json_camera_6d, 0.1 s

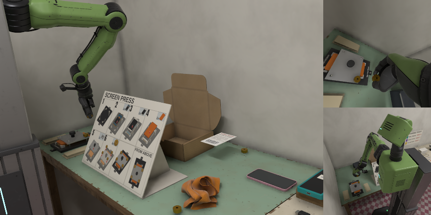R -331 35 1533, 28 94 19, -25 -12 96, 16, tips 14 32 124, 23 64 125, 5 63 125, -10 43 55. Base. Camera 528, -10 -96 -26
{"arm": {"position": [-0.331, 0.035, 1.533], "rotation": [-0.927, 0.318, -0.199, -0.247, -0.118, 0.962], "gripper": 0.016, "thumb": [0.014, 0.032, 0.124], "index": [0.023, 0.064, 0.125], "middle": [0.005, 0.063, 0.125], "ring": [-0.010, 0.043, 0.055]}, "base": [0.000, 0.000, 0.000]}

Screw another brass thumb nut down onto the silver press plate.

{"arm": {"position": [-0.332, 0.034, 1.534], "rotation": [-0.926, 0.320, -0.199, -0.247, -0.117, 0.962], "gripper": 0.002, "thumb": [0.016, 0.051, 0.118], "index": [0.022, 0.053, 0.121], "middle": [0.005, 0.055, 0.122], "ring": [-0.010, 0.043, 0.055]}, "base": [-0.014, -0.001, 0.103]}
